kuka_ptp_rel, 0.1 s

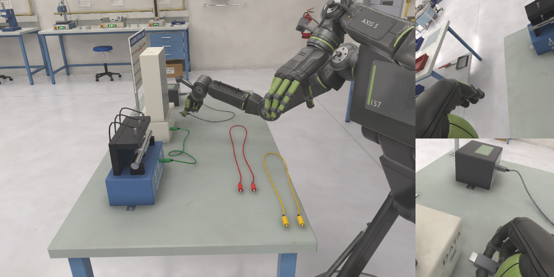R joints 33 40 35 57 -18 -71 78, 422 -782 913, 41 -17 -89, -44 -90 -3, 5, tips 19 31 106, 18 57 108, 7 45 62, -10 43 56, -22 42 51. L joints 109 17 -76 108 76 -103 88, 427 -11 1188, 0 0 -100, -100 0 0, 96, tips 15 12 123, 21 -106 124, 4 -106 125, -13 -107 122, -28 -104 102. Torso joints 455. Base. Camera 885 579 1446, -36 -84 -41, -91 40 -3

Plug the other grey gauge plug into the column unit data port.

R: PTP_REL {A1 0.70, A2 0.09, A3 0.21, A4 -0.51, A5 0.18, A6 -0.39, A7 0.20}
R: GRIP(0.0)
